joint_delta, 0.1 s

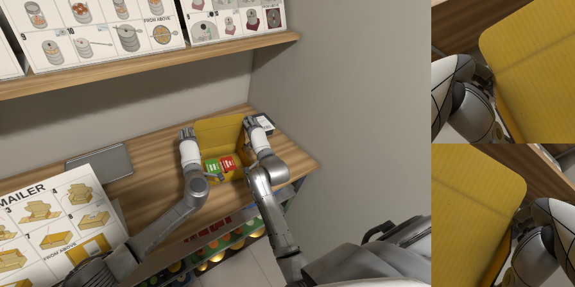R joints -2 4 6 109 0 -13 11, 636 -372 161, 84 -1 -53, 53 -17 83, 85, tips 11 2 133, 23 104 134, 6 102 135, -11 102 131. L joints 35 1 -62 70 -68 -57 107, 667 -164 160, 82 -22 -54, -55 -1 -83, 79, tips 11 -6 135, 24 -103 135, 7 -99 135, -11 -98 131. Torso joints 858. Base. Head -23 45. Camera 128 -33 699, 65 -28 -70, -39 -92 0

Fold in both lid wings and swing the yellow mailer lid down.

R462481495476494621471498t500499500i503495501m501500500r500500500 L486504465469409458566494t500498500i501505501m500501500r500501500 B500500500
